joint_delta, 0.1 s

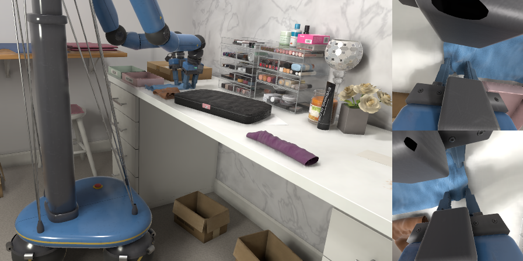R joints -27 29 59 12 -81 -64, 545 75 766, 1 24 -97, 100 -1 0, 37. L joints -1 16 78 14 -93 -88, 536 152 767, 1 -24 -97, -100 1 -1, 36. Torso joints 672. Base. Camera -372 -1405 1126, 52 79 -32, 84 -53 6

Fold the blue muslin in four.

R500502488500510499499 L500503489500505498499 B500500500
